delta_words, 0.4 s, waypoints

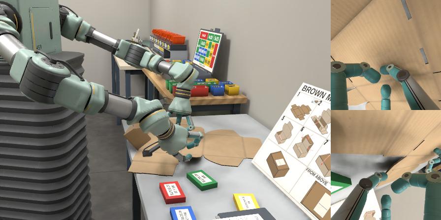R 81 439 973, 48 69 54, 12 -66 75, 13, tips 0 -4 148, 17 10 108, -16 10 108. L 48 468 1198, -16 96 -23, 12 25 96, 13, tips 0 -6 142, 17 -10 109, -16 -9 108. Base. Camera 478, 1 29 96, 100 -2 0

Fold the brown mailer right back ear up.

R right 11 up 23 away 48 ccw 13 tipright 1 open 1t500509496i500500500m500500500 L left 5 down 21 away 4 tipaway 2 tipleft 1 open 20t500542515i500500500m500500500 B500500500
